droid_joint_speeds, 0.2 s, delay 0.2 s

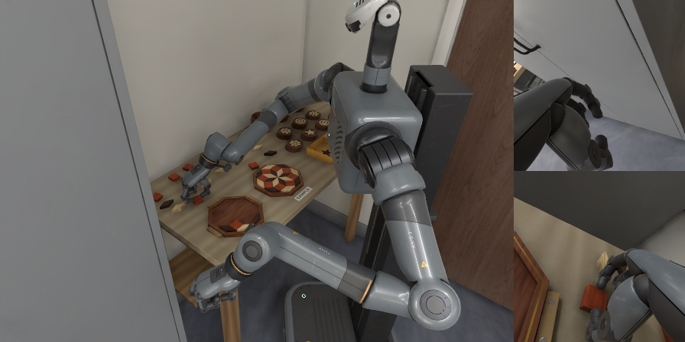R joints 32 51 -58 105 32 -48 38, 573 -123 9, 1 0 -100, 89 47 1, 15, tips 17 23 108, 26 67 109, 6 43 71, -13 40 63. L joints -21 53 0 135 26 -70 42, 446 364 106, 0 1 -100, -98 -18 -1, 13, tips 17 -26 108, 26 -67 109, 6 -44 74, -13 -40 67. Torso joints 686. Base. Camera 331 872 868, 2 -80 -59, -100 -1 -1

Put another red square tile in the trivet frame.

[0.03, 0.09, 0.05, 0.14, 0.08, -0.09, 0.00, 0.99, 0.000, 0.000, 0.000, 0.000, 0.000, 0.000, 0.000, 0.000, -0.009, 0.000, 0.000, -0.014, -0.01, 0.00, 0.00, 0.00, 0.00, 0.00, 0.00, 0.87, 0.000, 0.000, 0.000, 0.000, 0.000, 0.000, 0.000, 0.000, 0.000, 0.000, 0.000, 0.000, 0.000, 0.000, 0.000, 0.00]
